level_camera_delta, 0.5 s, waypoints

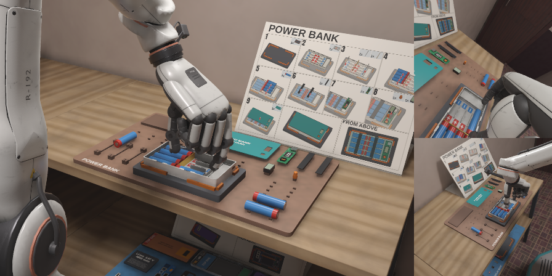R -5 444 867, -11 99 6, 86 12 -49, 46, tips 22 20 177, 21 113 178, 9 62 105, -14 57 94, -31 55 84. Camera 527, 2 43 90, 100 -4 0

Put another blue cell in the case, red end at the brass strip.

R637519440493499489504t500497500i500503500m500500500r500500500l500500500
